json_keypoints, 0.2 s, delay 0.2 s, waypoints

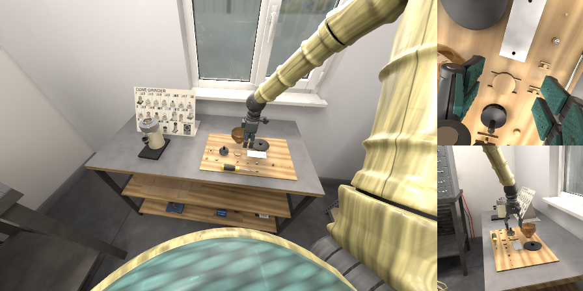R 658 -330 121, 1 1 -100, -92 39 -1, 70. Camera 129 -22 666, 69 -18 -70, -26 -97 0
{"arm": {"points": [656.8, -331.1, 241.4, 699.9, -347.3, 121.7, 616.5, -312.4, 121.1]}}

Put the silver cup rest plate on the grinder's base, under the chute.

{"arm": {"points": [656.9, -330.8, 235.4, 699.8, -347.3, 115.7, 616.5, -312.3, 115.1]}}
